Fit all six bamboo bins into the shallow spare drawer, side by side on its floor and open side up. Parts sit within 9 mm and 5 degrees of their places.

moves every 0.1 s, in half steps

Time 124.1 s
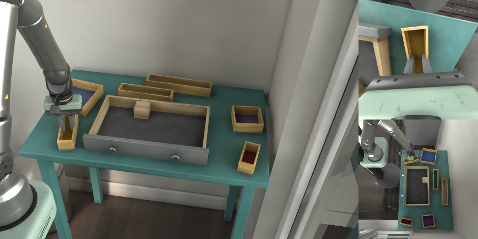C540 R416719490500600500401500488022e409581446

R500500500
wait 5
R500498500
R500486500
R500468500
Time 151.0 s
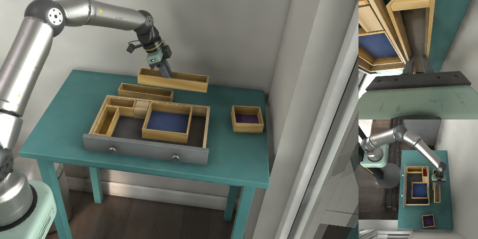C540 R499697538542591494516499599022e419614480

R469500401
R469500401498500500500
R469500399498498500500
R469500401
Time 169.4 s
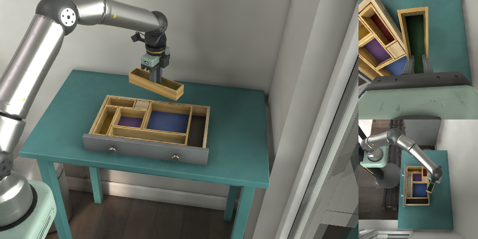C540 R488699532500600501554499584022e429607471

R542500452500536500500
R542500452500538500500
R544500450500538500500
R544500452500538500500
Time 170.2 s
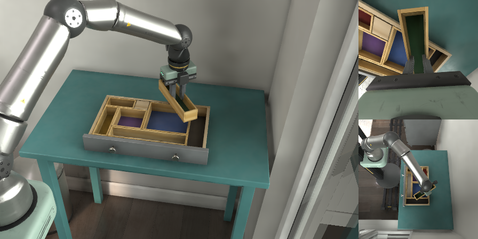C540 R507699511500600501592499540022e436605466

R542500452500538500500
R542500452498536500500
R542498452500536500500
R542498454500538500500
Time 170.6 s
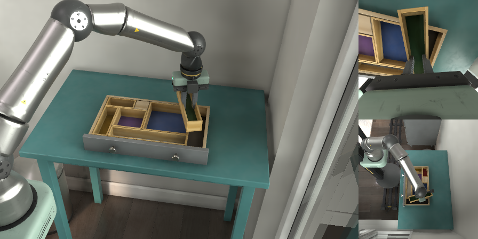C540 R517699500500600500599500512022e440606464

R540500454500538500500
R532512466500534500500
R523522475500528500500
R512524486500516500500
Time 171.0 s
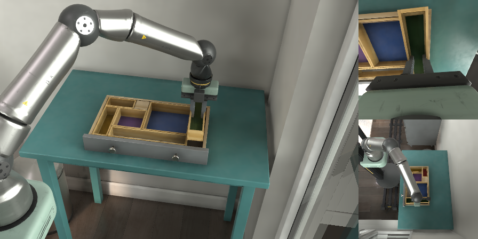C540 R523702493500600500599500488022e445609463

R505520495500506500500
R500512500
R500504500
hold
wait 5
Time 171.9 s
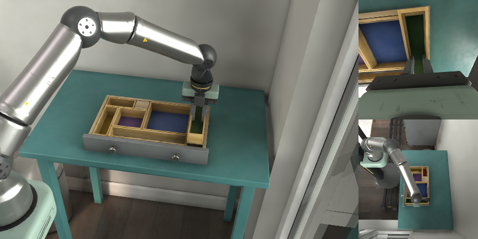C540 R524704493500600500599500487022e445610464

R500504500498500498500
R498510500
R498516502
R500520500
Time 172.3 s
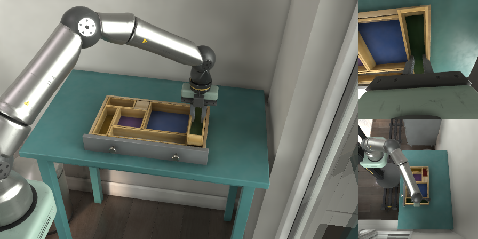C540 R524706493501600499599499487022e445611465

R500524500
R500528500
R500530500
R500528500
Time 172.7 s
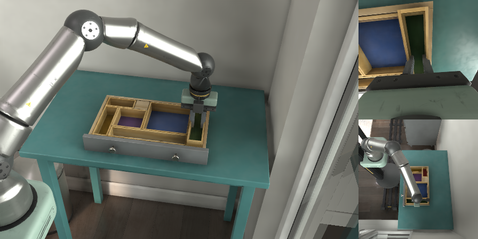C540 R524712493501600499599499487022e447614466

R500522500
R500518500
R500512498
R500506498
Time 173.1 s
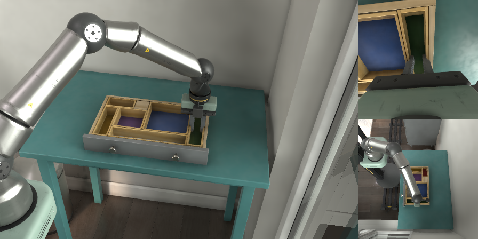C540 R524717493501600499599499487022e448616467

R500502500
hold
hold
R500500500500502500485
R500498500
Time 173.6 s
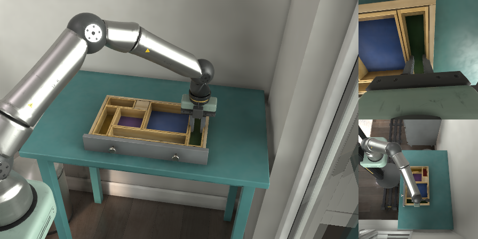C540 R524717493501600500599499487014e448616466

R500486500
R500472500
R498452498
R493436495
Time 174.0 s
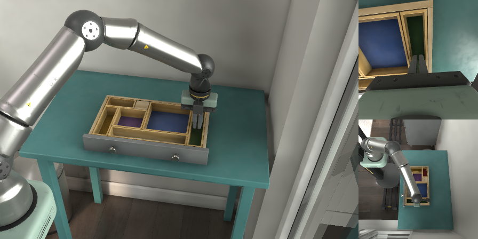C540 R523711493501600500599499486004e446613465

R482434486
R467444478498500500540
R451448468498500500540
R442448459500500500540
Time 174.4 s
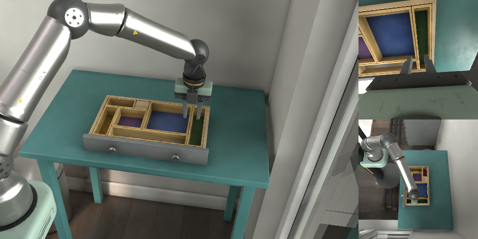C540 R518699489501600499599499487031e438602461

R437448454500500502535
R436450454
R438454460
R447460465
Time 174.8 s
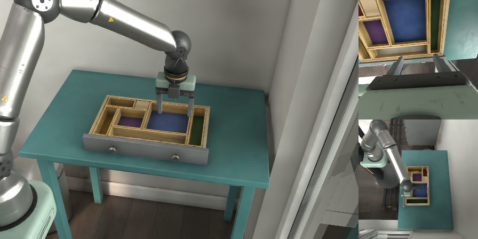C540 R503686478501600500599499486080e426588451

R464472474
R480484484
R491492493
hold
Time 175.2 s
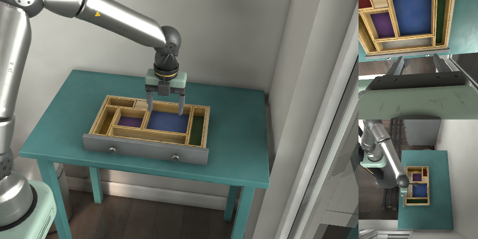C540 R497682474500600500599500486080e421584446

hold
hold
hold
hold
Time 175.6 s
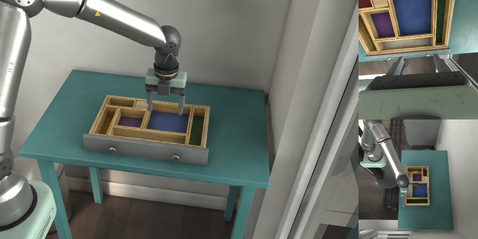C540 R497682474500600499599500486080e421584446

hold
hold
hold
hold
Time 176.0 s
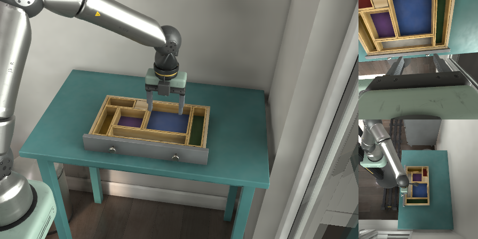C540 R497682474500600499599500486080e421584446

done
